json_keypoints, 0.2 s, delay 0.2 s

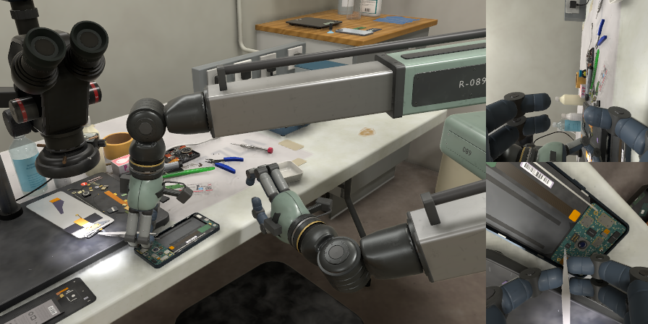R 776 -252 15, 15 -2 -99, 30 95 2, 1, tips 0 -11 129, 12 7 130, -12 7 131. L 567 -235 105, 31 -95 0, 0 0 -100, 30, tips 0 24 130, 12 -23 131, -12 -23 130. Camera 711 415 509, -17 -87 -46, -98 21 -3
{"right": {"points": [757.4, -249.7, 133.2, 772.7, -262.3, 14.4, 779.0, -242.5, 14.9], "thumb": [0.0, -10.6, 128.9], "index": [11.5, 7.0, 130.1], "middle": [-11.5, 7.5, 130.8]}, "left": {"points": [530.0, -120.9, 105.5, 566.8, -235.1, 80.4, 566.9, -235.1, 130.4], "thumb": [0.0, 24.3, 129.6], "index": [11.5, -22.9, 130.5], "middle": [-11.5, -22.9, 130.4]}}

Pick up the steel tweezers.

{"right": {"points": [757.6, -249.9, 138.9, 773.1, -262.2, 20.1, 779.1, -243.1, 20.6], "thumb": [0.0, -7.4, 127.9], "index": [11.5, 4.8, 129.3], "middle": [-11.5, 4.6, 129.6]}, "left": {"points": [530.0, -121.0, 105.6, 566.8, -235.1, 80.4, 566.9, -235.2, 130.5], "thumb": [0.0, 23.7, 129.4], "index": [11.5, -23.0, 130.4], "middle": [-11.5, -22.9, 130.3]}}
